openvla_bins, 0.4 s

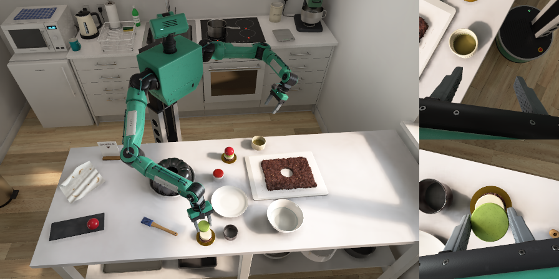R -28 418 1464, 18 86 47, -89 34 -28, 55. L 371 -196 1857, -44 74 51, -37 -66 65, 80. Base. Camera 1443, -2 -69 -73

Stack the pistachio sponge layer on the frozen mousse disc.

134 151 140 128 128 128 126 128 128 128 128 128 128 186 128 128 128
